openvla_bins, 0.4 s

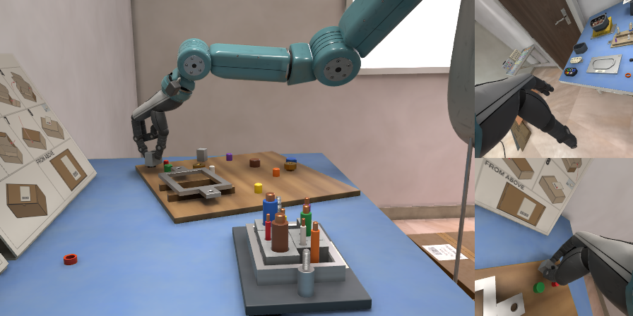R -183 -11 989, 2 97 23, -91 -8 41, 5, tips 15 31 124, 16 60 125, 6 44 66. L 442 10 7, 1 97 23, 49 -21 85, 96, tips 15 12 123, 21 -106 124, 4 -106 125. Base. Camera 267, -2 -97 -23

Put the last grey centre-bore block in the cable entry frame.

157 105 67 127 83 118 0 128 128 128 128 128 128 128 128 126 128 128 128 128 128 128 255 128 128 128 128 128 128 128 128 128 128 128 128
